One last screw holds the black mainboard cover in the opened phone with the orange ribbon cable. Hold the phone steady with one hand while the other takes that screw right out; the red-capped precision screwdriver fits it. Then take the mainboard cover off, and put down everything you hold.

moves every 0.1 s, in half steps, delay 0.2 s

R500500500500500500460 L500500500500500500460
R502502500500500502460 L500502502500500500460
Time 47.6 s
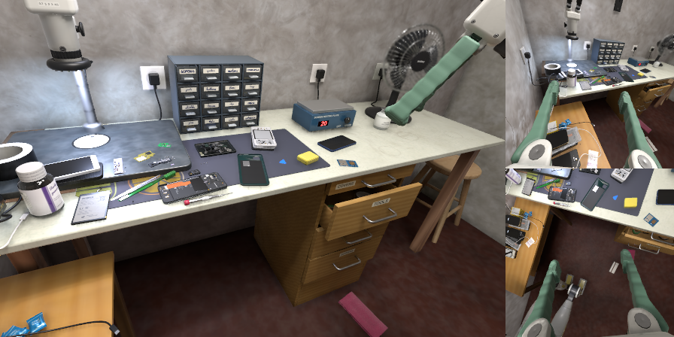C532 R565537354464591520564508577124e666452330 L419551279502521598600504497124e447583158

R504504502500500504460 L502502506500502500460
R512508506502500512460 L508506520500504500460
R522516510506498524460 L514510534502508500460
R532522514506498530460 L521514544502512500460
R536524514506498534460e612606469 L523514550502512502460
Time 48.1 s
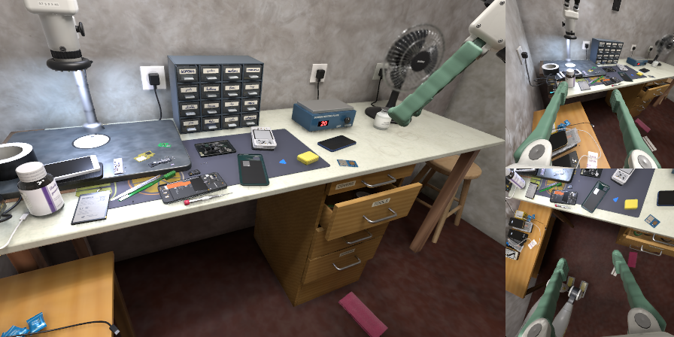C532 R568539355456587522562512577078e676460330 L420552283506520598600503494081e446584160

R534522512506498532460e604608459 L521516548502512502460
R528516510506498530466e587610457 L518514540500510500469
R524516510506498526500 L516510536500510500500
R524516510506498524500 L514510536500510502500
R524516510504500522500 L514510536500508502500
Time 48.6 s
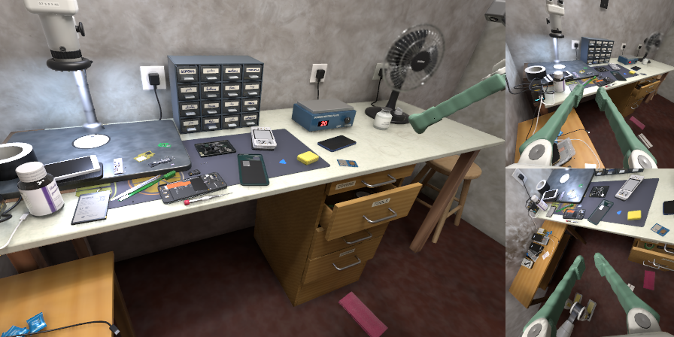C532 R575544358434571525556524579015e697483323 L425556294515519597599504484024e442585167

R522516508504500522500 L514510532500508502500
R522514508504498522500e519652454 L514510530500508500500
R522514508504498522500e505654450 L514510532500508500500
R522516508504498522500 L514510534500508502500
R524518508504498522500 L514510534500510502500
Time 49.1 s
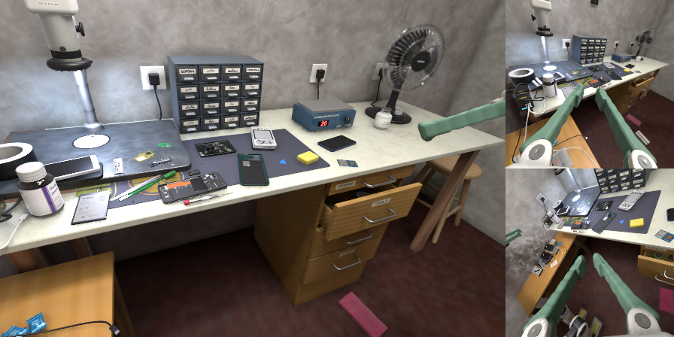C532 R582548360419552527548532582015e708530309 L429558304524519595597505475024e436585175

R520522512506498526500 L518510540500512502500e482502540
R514528514508494530500 L523512550500512502500
R494540520512488528500 L525514556498514504500
R468548524514480524500 L525514554498516504500
R442548523514476514500 L523514552498516504500
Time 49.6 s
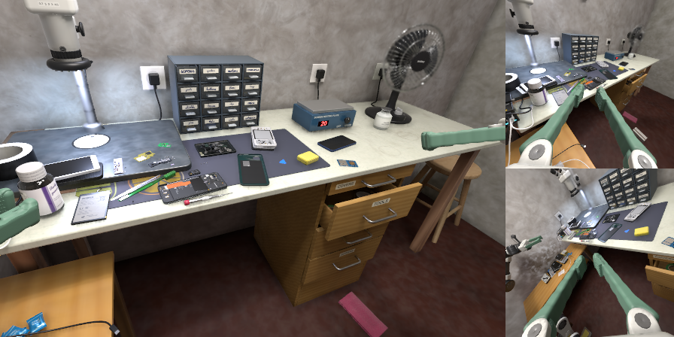C532 R586555364408529525535536586015e703560292 L435562316534520592593508464024e431585187

R430544519512478504500 L523514550498514502500
R428538515512480494500e465500578 L521510544498512502500
R432530509510482490500e465494578 L518508538498510502500
R436524509508484488500e467486578 L518508536498510502500
R436522509508486486500 L518508534498510504500
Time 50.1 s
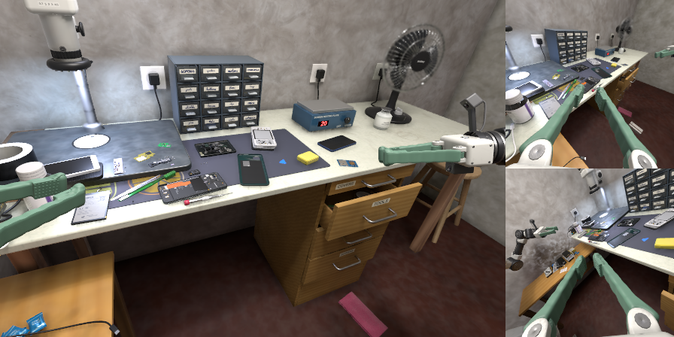C532 R568566368403524508515528595015e694563308 L441565329545523587587509452024e425582200

R436522509508486486500 L516506534496510504500
R436522509510486486500 L516506536496512502500
R430526511510484486500 L518508538498512502500
R422528511510482484500 L520508542498512504500
R414530511510482482500 L523510546496514504500e483470556
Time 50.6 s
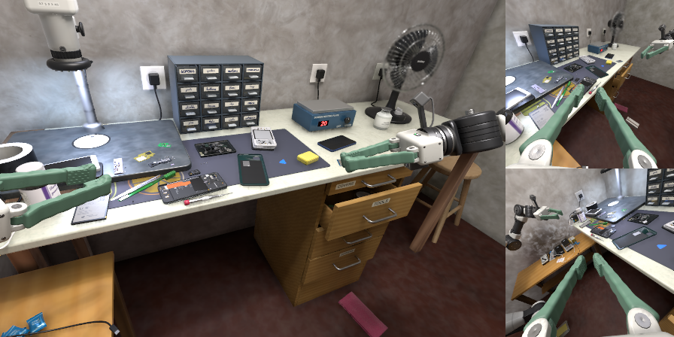C532 R550573370406535497503519598015e679564327 L446567338553526581582510443024e422579213

R408534513512480482500 L525510550494516504500e479460562
R404536513512478480500 L527508552494516504500e481458568
R404536513512478480500 L529508554494516504500e481452568
R402534513514478480500 L527508554494518504500e483448570
R402536513514478480500 L527508552494518506500e485442572
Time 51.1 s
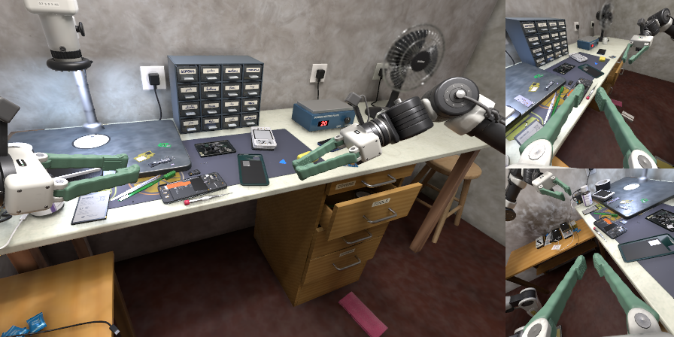C532 R525582374415550483486510598015e649561347 L453569352563531571572510431024e417569230

R402536513514478480500e377438549 L527508552492516506500e495444578
R404534513514480482500e376424539 L525506552492516506500e503440580
R410532515512480482500e372418528 L529506550492516504500e505434578
R414530513512482484500e370414516 L525506546492516504500e507430574
R424528513512484484500e376416501 L520506540494514504500e513434568
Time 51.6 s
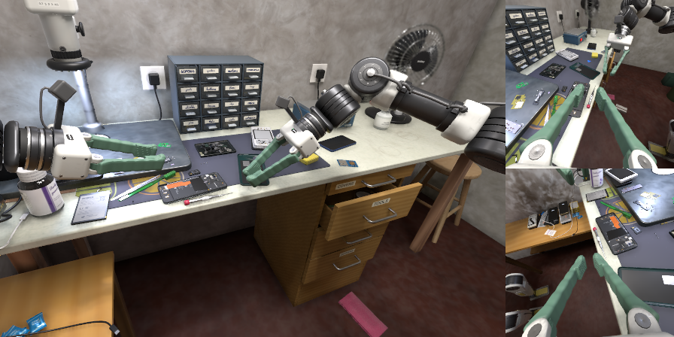C532 R499592377430566473466503594015e614544358 L460571366573538557559508420024e416553251

R448520511508490490500e408440493 L514500528496508504500e511452548
R472510506506496494500e448470493 L508500516498504504500e506472524
R492504504 L504500506498502502500
hold
hold
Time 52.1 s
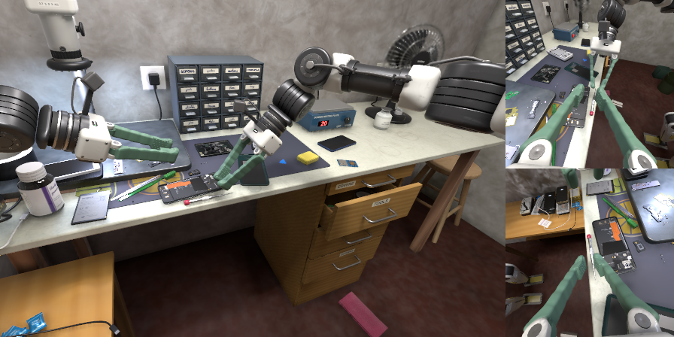C532 R487596379439573471457500590015e593530358 L463572373576542550552507415024e418542262

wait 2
R500500500
R500502500
R500506500
R500512500
R500520500
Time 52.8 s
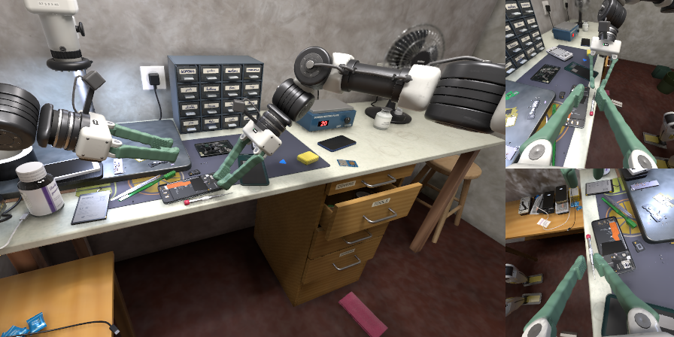C532 R487596379438573471458500591015e593531358 L463572373576542549552506415024e418541262

R500528500
R498530498
R498526500500498500500
R500518502
R500510502500500500500
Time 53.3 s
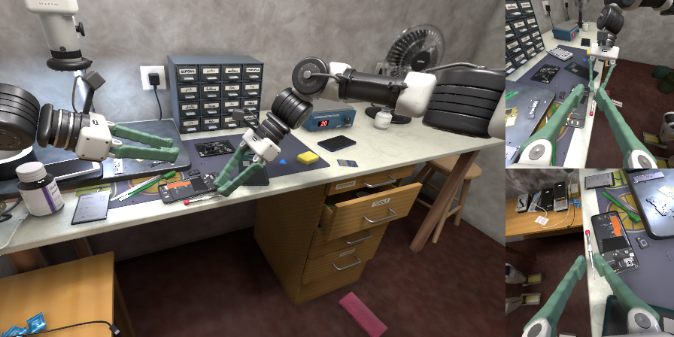C532 R487603379439573471457500590015e591533356 L463572373576542549552506415024e418541262

R498504506
R494500510
hold
R496500502
R500500496
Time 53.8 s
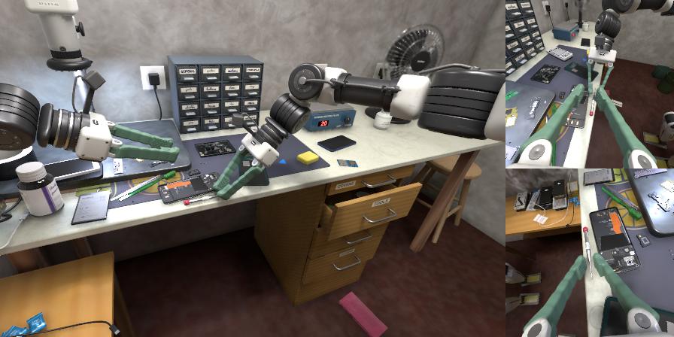C532 R486604380439573471457500590015e588532355 L463572373576542549552506415024e418541262

R498500490
R488502486
R476500486
R468502484
R470504484
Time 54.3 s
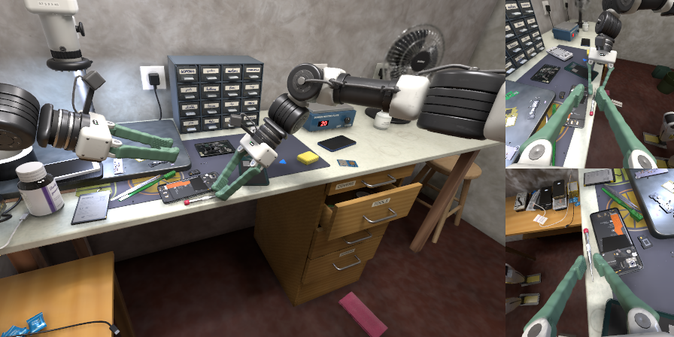C532 R485605379439573471457500590015e589533355 L463572373576542549552506415024e418541262

R480504490
R490506494
hold
R496506496500500500493
R496506496500500500493
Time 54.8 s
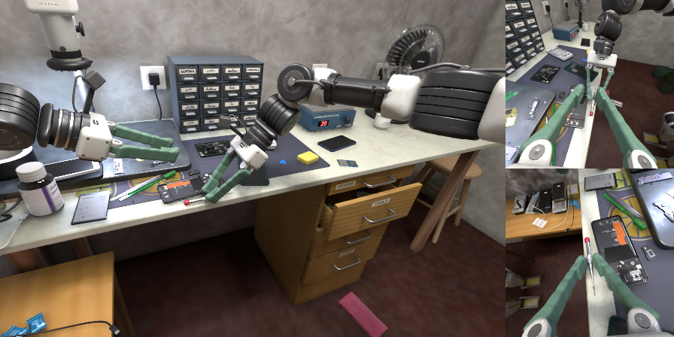C532 R480605377439574471457500590015e584532354 L464572373576542549552506415024e418541262

R496506496498500500493
R496506498498500500494
R498506500500500500500
hold
hold
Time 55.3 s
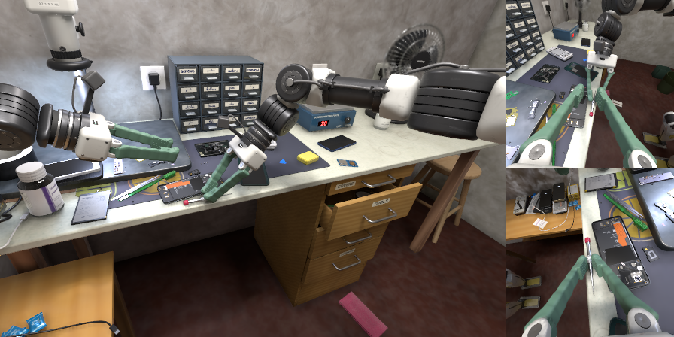C532 R479605376439574471457500590008e583532353 L463572373576542549552506415024e418541262

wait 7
R502506500
hold
hold
hold
hold
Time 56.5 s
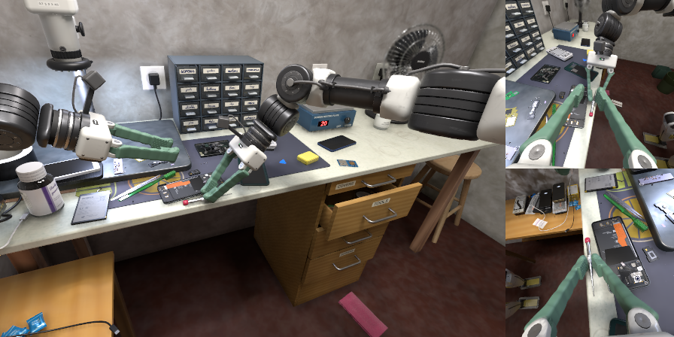C532 R479605376439573471457500590008e583533353 L463572373576542549552506415024e418541262

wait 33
R502496500 L502502502
R502488502500500500500 L502506504e498494502
R500474504498498504500 L506508506498502500500e500488506
R502464508494498510500 L506506508e502486510
R502458514490496518500 L508506510498502500500
R502454522486494526500 L506508508
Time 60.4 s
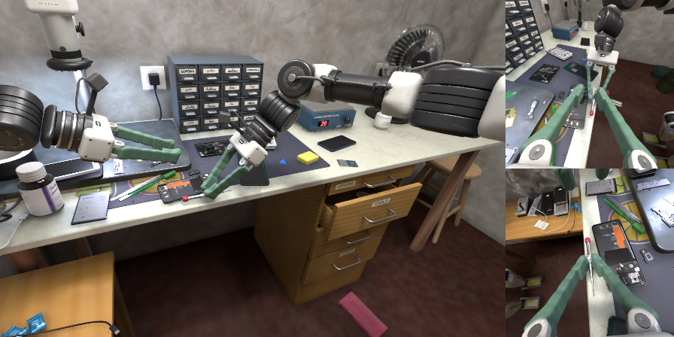C532 R480600377437571469456500590008e585531354 L464573374576543548551505414024e418539263

R502452526484494530500e486484498 L508510508498502500500
R502450528484494530500e486484494 L506510508498502500500
R504452528484494530500e482490494 L508508510498502500500
R506458524486494526500e482500492 L506508508498502500500
R506472514490496518500e490506494 L506506508
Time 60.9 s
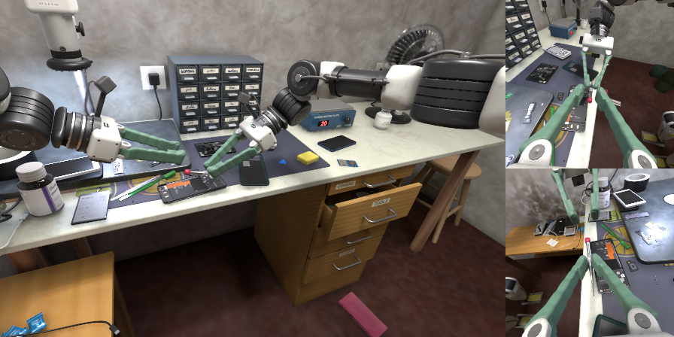C532 R480587383423548457451500587008e582527354 L466575376577543546550504413024e421537268

R502484506494498510500 L504504506
L502502502
R500500500
hold
hold
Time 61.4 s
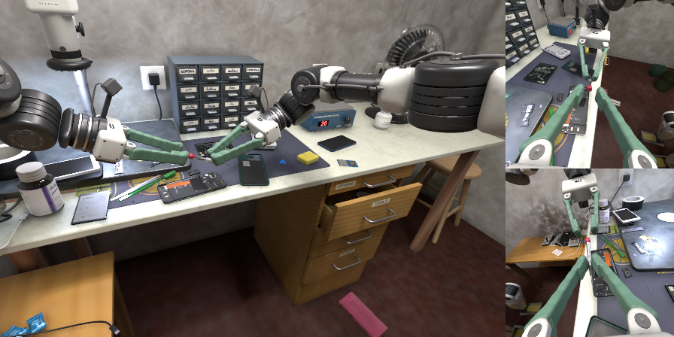C532 R481583385420539453449500586008e580528353 L467577377578544546549503413024e423537270

L502502502
L504502504
L514508508
L522512512
L528516516
L528516518
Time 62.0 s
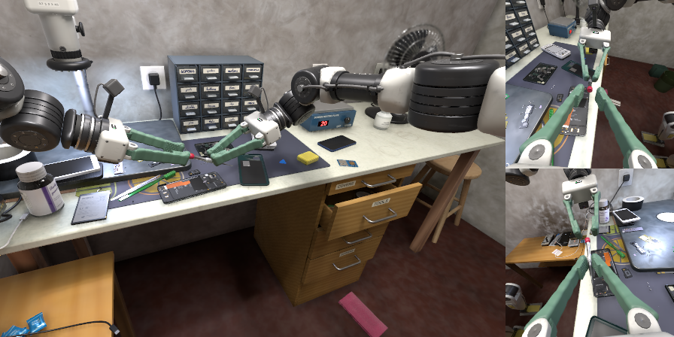C532 R481583385420539453450500586008e580528353 L469578378578544546549503413024e424538271

L526516516
L522514512
L514508508
L508504504
hold
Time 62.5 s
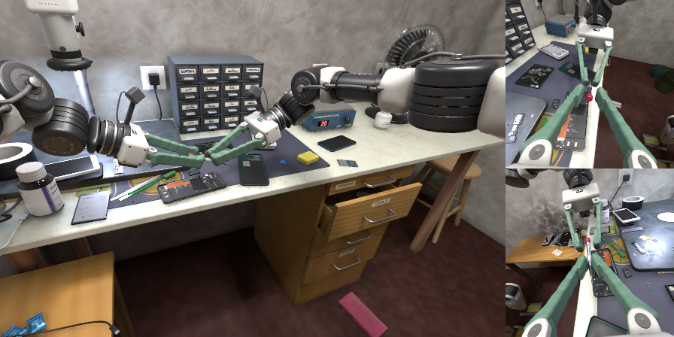C532 R481583385420539453450500586008e580528353 L476581382578544546549503413024e428539274

hold
L500500500500500500475
hold
hold
hold
hold
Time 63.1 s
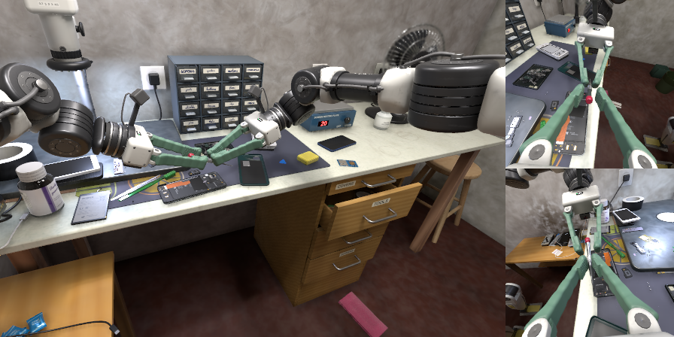C532 R481583385420539453450500586008e580528353 L477582383578544546549503413019e428539274

hold
hold
hold
R500500500500500500540
R500500500500500500540
R500500500500500500540
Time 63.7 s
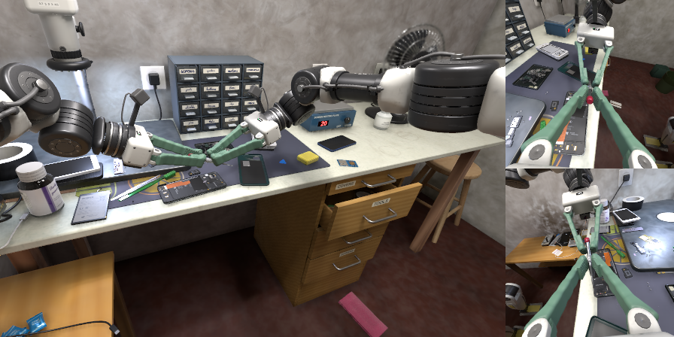C532 R481583385420539453450500586008e580528353 L477582383578544546549503413007e428539274

R500500500500500500540
R500500500500500500540
R500500500500500500540
R500500500500500500531
hold
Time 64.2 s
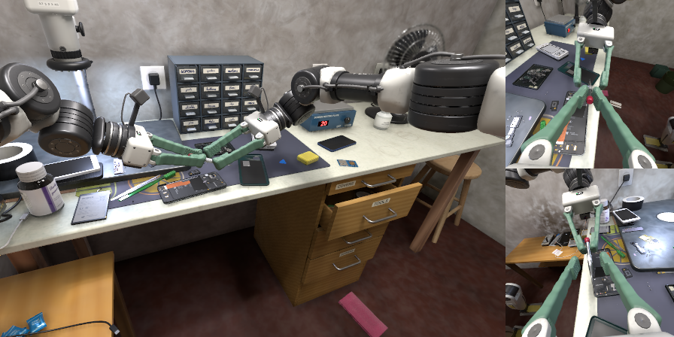C532 R481583385420539453450500586057e580528353 L477582383578544546549503413007e428539274

hold
hold
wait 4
R500502502
R500506504502500498500
R498516508504500494500 L498500500
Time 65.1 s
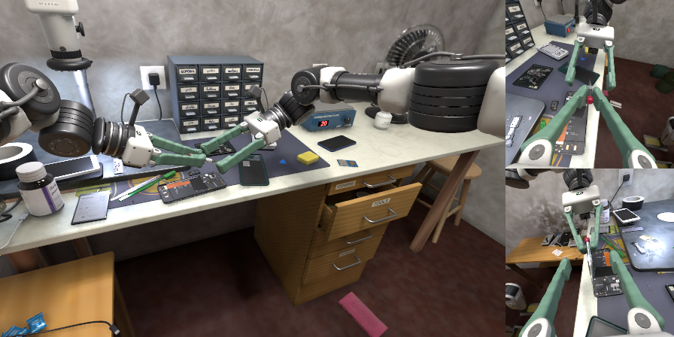C532 R481583386420539453450500586081e580528353 L477582383578544546549503413007e428539274

R498528516508502488500 L498500500500502502500
R498536520510502482500 L496496500498504508500
R498538522512502480500 L492492500496506516500
R498540522512504482500 L488488500496508524500
R498540524512504482500 L488488498494512528500e510426528
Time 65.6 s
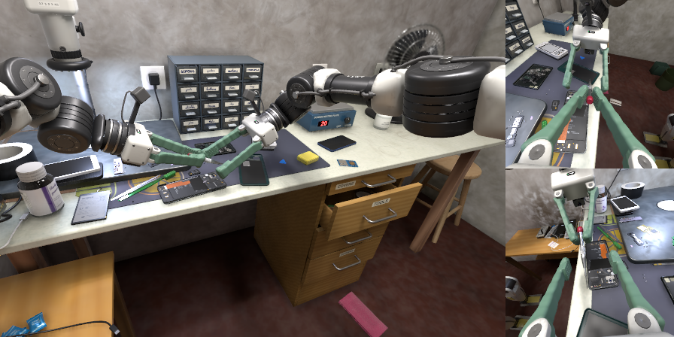C532 R481591390426551457450500587081e575529350 L475581383576549543547505412007e429535276

R498538522510504484500 L488488498494514532500e516416532
R498530516508502488500 L488488498492512532500e524420530
R498524512506502492500 L490490498492512532500e530424528
R498522506e508522498 L492492496494512532500e530432528
R500518502e512522504 L494494494494512534500e532438524
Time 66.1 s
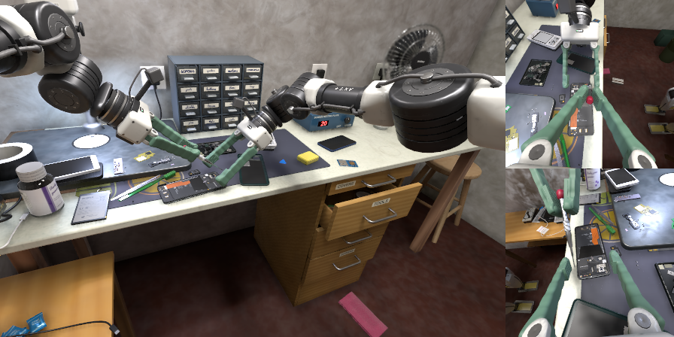C532 R481599394433564463452500588081e571533346 L472578382564570532534511407007e434515284

R502516500e508518500 L496496494494512534500
R500512498500500500487e504512498 L498498492492514532500e544442521
Re504500500 L498498490492514532500e542444519
R500500500498502502500 L500498490494512532500e540454518
R500498500498502502500 L502502488494512532500e542462518
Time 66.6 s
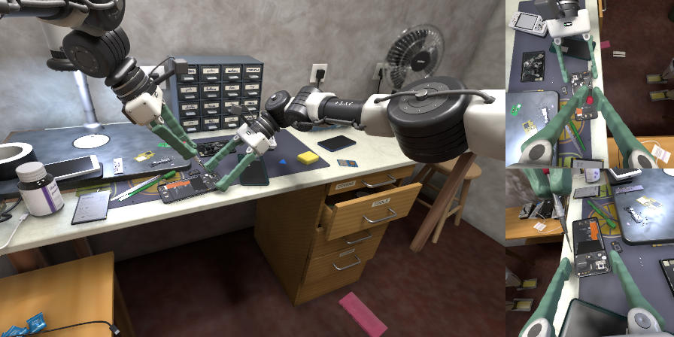C532 R481603394433565463452500588076e573537346 L471577380543588521518514403007e444500290

R500500500500500500500 L502504488494514532500e548466517
Re498500500 L504506486492514532500e548466515
R496502496 L504508484494512532500e548468513
R490502490e504486508 L506510484494512532500e546474511
R480502482e514472516 L504510486494510528500e542484512
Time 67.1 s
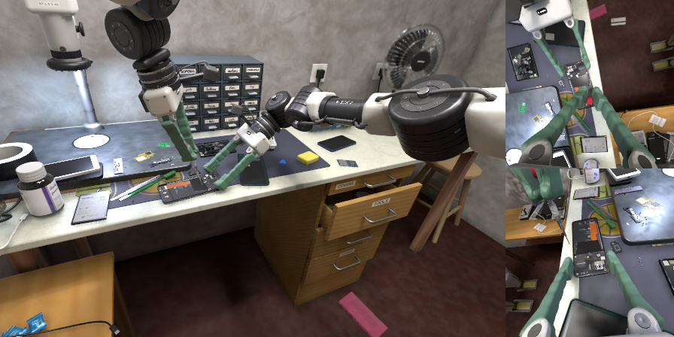C532 R481603394432564463452500588069e573537346 L472578377518598512503512401007e455491293

R478502474 L504508488496508520500e530496508
R476502470e514470518 L502504494498506512500e520500506
R474502468e512476518 L500504496498502506500
R482502476e506484510 L500504498
R488502486e502494502
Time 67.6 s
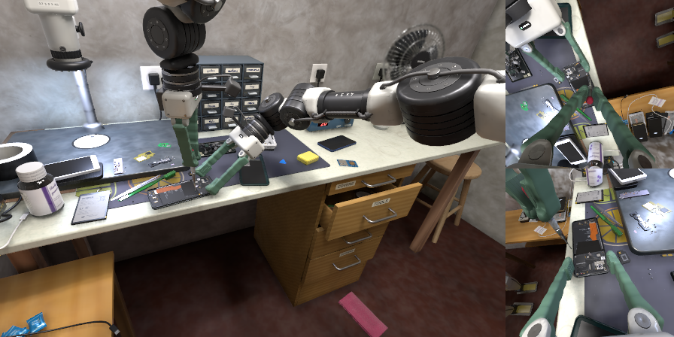C532 R475603387432564463453500588069e576529350 L472580374502600508494508401007e462489296

R494502494 L500500500
hold
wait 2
L500502500
L500504502
L502506502
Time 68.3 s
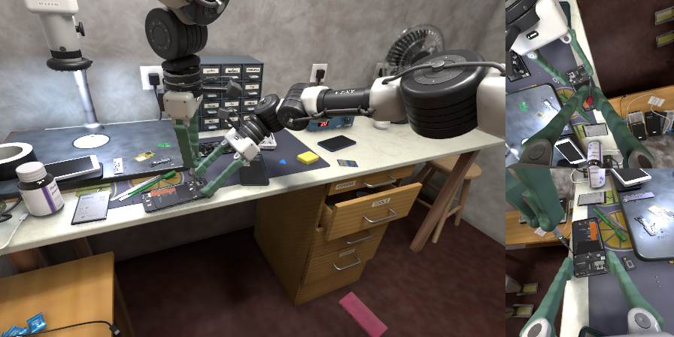C532 R474603385432564464453500588069e576528351 L473580374502600508495508401007e463489296

L502508502
L500510502
L500510502
L500508500
L500506500
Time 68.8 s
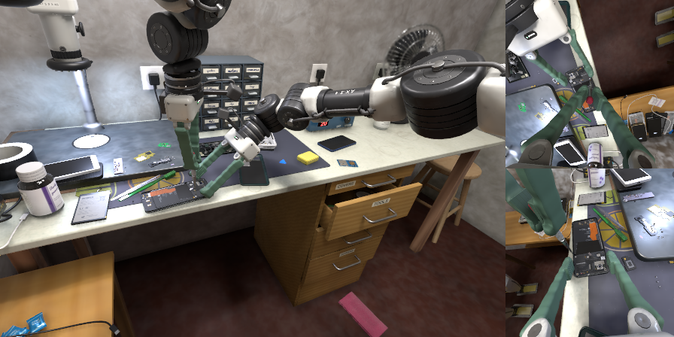C532 R474603385432564464453500588069e576528351 L473582374502600508495508400007e463490296

hold
hold
L500506500500496500500
L500506500500488498500
L500506500498456496500
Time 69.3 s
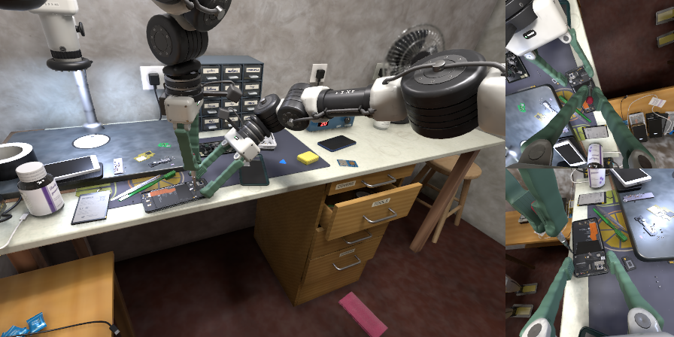C532 R474603385432564464453500588069e576528351 L473582374502600509496509400007e463490296

L500506502498422492500
L500506502498402490500
L500506500498394490500
L500506500498390490500
L500506500498392490500
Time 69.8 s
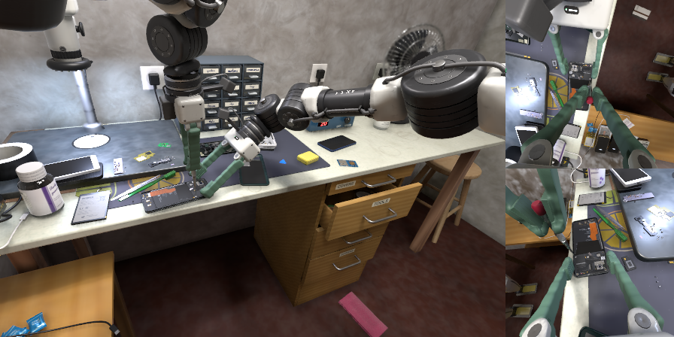C532 R474603385432564464453500588069e576528351 L473582375502600509560506421007e463494297

L498506500496396490500
L498506500496398490500
L500506498498400492500
L500506498498402492500
L500506498498402490500
